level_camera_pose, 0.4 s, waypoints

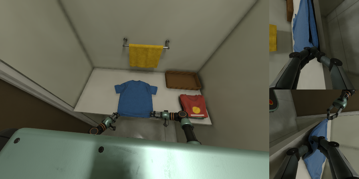R 142 752 231, -87 44 20, -43 -90 10, 0, tips 0 -6 146, 12 2 147, -12 6 148. L -144 761 230, 51 53 68, -22 84 -50, 0, tips 0 6 145, 12 0 145, -12 -4 147. Base. Head 5 57. Camera 790, 0 84 54, 100 0 0
R535688308413544520457410510000t500500500i500500500m500500500 L464690307551553568478584450000t500500500i500500500m500500500 B500500500 E500500

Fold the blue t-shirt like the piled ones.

Rt500531480i500477486m500473485 L463689305551553568478584451030t500521500i500475501m500478499
